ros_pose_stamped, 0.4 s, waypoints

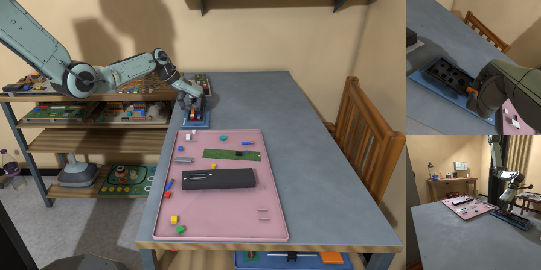R 608 386 828, 1 5 -100, 97 -26 0, 1, tips 23 41 129, 25 69 132, 8 53 82, -14 49 74. Camera 433 -659 1359, 17 84 -52, 98 -22 -3
pose: {position: {x: 0.6081, y: 0.3861, z: 0.8284}, orientation: {x: -0.793, y: -0.608, z: -0.019, w: 0.015}}
gripper: {position: 0.0015}
thumb: {thumb_x: 0.0233, thumb_y: 0.0405, thumb_z: 0.1293}
index: {index_x: 0.0245, index_y: 0.0692, index_z: 0.1316}
middle: {middle_x: 0.0081, middle_y: 0.0530, middle_z: 0.0825}
ring: {ring_x: -0.0138, ring_y: 0.0494, ring_z: 0.0736}

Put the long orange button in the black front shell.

pose: {position: {x: 0.6080, y: 0.3860, z: 0.8285}, orientation: {x: -0.794, y: -0.608, z: -0.019, w: 0.015}}
gripper: {position: 0.0072}
thumb: {thumb_x: 0.0228, thumb_y: 0.0377, thumb_z: 0.1293}
index: {index_x: 0.0237, index_y: 0.0746, index_z: 0.1312}
middle: {middle_x: 0.0081, middle_y: 0.0525, middle_z: 0.0865}
ring: {ring_x: -0.0138, ring_y: 0.0489, ring_z: 0.0766}
